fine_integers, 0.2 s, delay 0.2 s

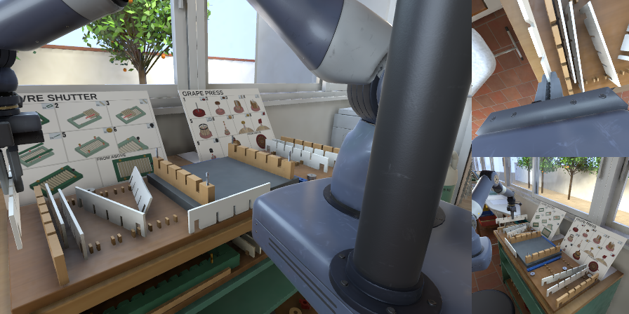R 358 531 132, 0 0 -100, 25 -97 0, 5. Base. Camera -182 360 317, 87 -40 -29, -42 -91 2
35783,53078,13157,31160,3965,1,475,0,0,0

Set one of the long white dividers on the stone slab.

37701,45991,17320,31419,45,18,0,10,12,1
